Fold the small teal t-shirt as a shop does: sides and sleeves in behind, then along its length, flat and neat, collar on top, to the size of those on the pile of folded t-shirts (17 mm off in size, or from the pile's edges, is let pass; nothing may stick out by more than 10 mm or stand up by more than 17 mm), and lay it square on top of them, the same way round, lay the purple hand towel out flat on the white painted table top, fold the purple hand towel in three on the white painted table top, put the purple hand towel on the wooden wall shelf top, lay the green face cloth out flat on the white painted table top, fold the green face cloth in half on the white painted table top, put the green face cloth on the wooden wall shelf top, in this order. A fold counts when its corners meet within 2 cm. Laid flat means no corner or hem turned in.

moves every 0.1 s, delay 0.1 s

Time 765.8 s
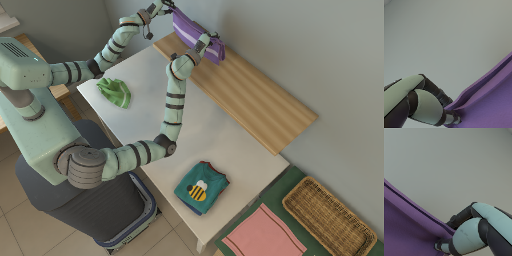C559 R522677452563544565534410528004t514528606i520545606m503545607e471726362 L481677500576544548466590472003t511472606i517456606m503457607e386728462

R519500515 L519499515
R517499514499500501500 L517499513500500501500i498515494
R515499513 L515499511
R513499511500499501500 L513499510499500501500
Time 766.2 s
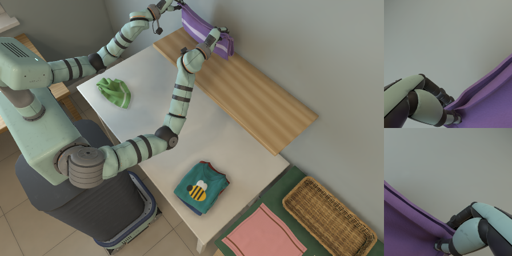C559 R531678459562546564535411529004t514528606i520545606m503545607e473719366 L489677506575545548465589471003t512473606i520458606m502457607e390721463

R511498510 L511499509
R509498508 L508499507
R506499505499500500500 L506499505t502475492i496512495
R504499504 L505498504t501480494i497509496m501507496
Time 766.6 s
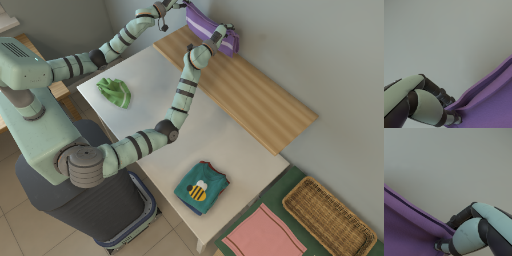C559 R536678463561546564536411530004t514528606i520545606m503545607e473713368 L494678510575546548464589471003t512473607i520458606m502457607e392717463

R503499502 L503498502t501482495i497508497m501506497
R501498501 L501498500500500501500
hold
L499498499
